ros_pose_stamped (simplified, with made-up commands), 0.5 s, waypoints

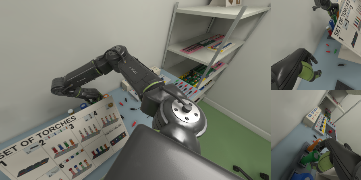R 490 -283 127, -1 -1 -100, -43 -90 2, 32, tips 15 22 125, 24 70 126, 6 68 125, -10 43 56, -22 42 51. L 557 195 232, 0 0 -100, -50 87 0, 13, tips 15 -27 124, 15 -66 125, 7 -44 74, -10 -40 66, -21 -39 60. Base. Head -59 44. Camera 66 -70 619, 37 -62 -70, -86 -51 0
right_pose: {position: {x: 0.4900, y: -0.2827, z: 0.1269}, orientation: {x: 0.976, y: -0.218, z: -0.003, w: 0.007}}
right_gripper: {position: 0.0320}
right_thumb: {thumb_x: 0.0148, thumb_y: 0.0222, thumb_z: 0.1245}
right_index: {index_x: 0.0242, index_y: 0.0699, index_z: 0.1262}
right_middle: {middle_x: 0.0059, middle_y: 0.0685, middle_z: 0.1250}
right_ring: {ring_x: -0.0103, ring_y: 0.0432, ring_z: 0.0563}
right_little: {little_x: -0.0224, little_y: 0.0416, little_z: 0.0513}
left_pose: {position: {x: 0.5565, y: 0.1954, z: 0.2316}, orientation: {x: 0.259, y: -0.966, z: 0.001, w: 0.000}}
left_gripper: {position: 0.0128}
left_thumb: {thumb_x: 0.0151, thumb_y: -0.0271, thumb_z: 0.1244}
left_index: {index_x: 0.0152, index_y: -0.0662, index_z: 0.1255}
left_middle: {middle_x: 0.0066, middle_y: -0.0436, middle_z: 0.0743}
left_ring: {ring_x: -0.0099, ring_y: -0.0398, ring_z: 0.0657}
left_little: {little_x: -0.0212, little_y: -0.0391, little_z: 0.0597}
base: {forward: 0.0000, left: 0.0000, turn_left: 0.000}
head: {pan: -1.031, tilt: 0.769}

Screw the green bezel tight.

right_pose: {position: {x: 0.4905, y: -0.2843, z: 0.1264}, orientation: {x: 0.995, y: 0.098, z: -0.003, w: 0.002}}
right_gripper: {position: 0.0437}
right_thumb: {thumb_x: 0.0148, thumb_y: 0.0176, thumb_z: 0.1245}
right_index: {index_x: 0.0241, index_y: 0.0769, index_z: 0.1252}
right_middle: {middle_x: 0.0059, middle_y: 0.0751, middle_z: 0.1249}
right_ring: {ring_x: -0.0102, ring_y: 0.0404, ring_z: 0.0619}
right_little: {little_x: -0.0214, little_y: 0.0402, little_z: 0.0557}
left_pose: {position: {x: 0.5567, y: 0.1953, z: 0.2315}, orientation: {x: 0.259, y: -0.966, z: 0.001, w: 0.000}}
left_gripper: {position: 0.0125}
left_thumb: {thumb_x: 0.0155, thumb_y: -0.0273, thumb_z: 0.1244}
left_index: {index_x: 0.0147, index_y: -0.0657, index_z: 0.1253}
left_middle: {middle_x: 0.0065, middle_y: -0.0437, middle_z: 0.0743}
left_ring: {ring_x: -0.0100, ring_y: -0.0399, ring_z: 0.0657}
left_little: {little_x: -0.0209, little_y: -0.0390, little_z: 0.0597}
head: {pan: -1.029, tilt: 0.769}
